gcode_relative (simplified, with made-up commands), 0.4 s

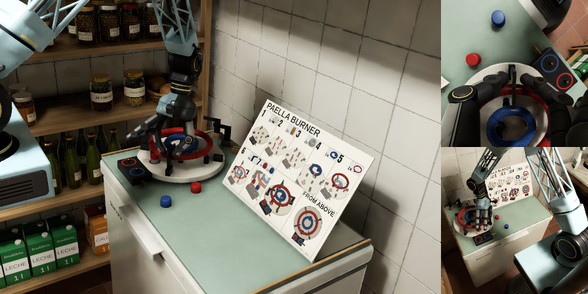R 581 171 978, -26 -12 -96, -67 74 9, 18, tips 0 -21 176, 30 124 157, 0 20 178, -30 122 159. Base. Camera 20 -906 1623, 51 73 -46, 83 -55 5

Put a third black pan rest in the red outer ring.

G91 G1 X10.8 Y4.6 Z25.9 A-0.4 B-4.4 C-9.6 S18.1
M100 (index) 0.0 0.6 -1.2
M100 (ring) 0.0 0.9 -1.0
